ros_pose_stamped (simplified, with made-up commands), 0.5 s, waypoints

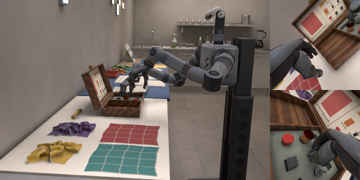R 626 -157 907, 1 2 -100, 85 53 2, 22, tips 17 28 123, 25 66 125, 6 66 125, -13 40 66. L 569 197 1051, -1 -1 -100, -94 34 0, 49, tips 17 -14 124, 27 -80 125, 6 -80 124, -13 -40 66. Base. Camera 704 1974 1415, -6 -98 -21, -100 6 1
right_pose: {position: {x: 0.6265, y: -0.1575, z: 0.9071}, orientation: {x: -0.483, y: -0.876, z: -0.009, w: 0.001}}
right_gripper: {position: 0.0219}
right_thumb: {thumb_x: 0.0168, thumb_y: 0.0276, thumb_z: 0.1234}
right_index: {index_x: 0.0252, index_y: 0.0658, index_z: 0.1249}
right_middle: {middle_x: 0.0056, middle_y: 0.0661, middle_z: 0.1246}
right_ring: {ring_x: -0.0131, ring_y: 0.0399, ring_z: 0.0659}
left_pose: {position: {x: 0.5692, y: 0.1974, z: 1.0509}, orientation: {x: 0.574, y: -0.819, z: 0.003, w: 0.008}}
left_gripper: {position: 0.0493}
left_thumb: {thumb_x: 0.0166, thumb_y: -0.0139, thumb_z: 0.1235}
left_index: {index_x: 0.0265, index_y: -0.0796, index_z: 0.1248}
left_middle: {middle_x: 0.0056, middle_y: -0.0798, middle_z: 0.1244}
left_ring: {ring_x: -0.0131, ring_y: -0.0403, ring_z: 0.0662}
base: {forward: 0.0000, left: 0.0000, turn_left: 0.000}

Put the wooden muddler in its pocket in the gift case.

right_pose: {position: {x: 0.6132, y: -0.1680, z: 0.9919}, orientation: {x: -0.488, y: -0.873, z: -0.008, w: 0.000}}
right_gripper: {position: 0.0275}
right_thumb: {thumb_x: 0.0168, thumb_y: 0.0229, thumb_z: 0.1235}
right_index: {index_x: 0.0254, index_y: 0.0705, index_z: 0.1249}
right_middle: {middle_x: 0.0056, middle_y: 0.0704, middle_z: 0.1246}
right_ring: {ring_x: -0.0132, ring_y: 0.0399, ring_z: 0.0663}
left_gripper: {position: 0.0497}
left_thumb: {thumb_x: 0.0167, thumb_y: -0.0142, thumb_z: 0.1235}
left_index: {index_x: 0.0264, index_y: -0.0795, index_z: 0.1248}
left_middle: {middle_x: 0.0056, middle_y: -0.0799, middle_z: 0.1243}
left_ring: {ring_x: -0.0133, ring_y: -0.0399, ring_z: 0.0658}
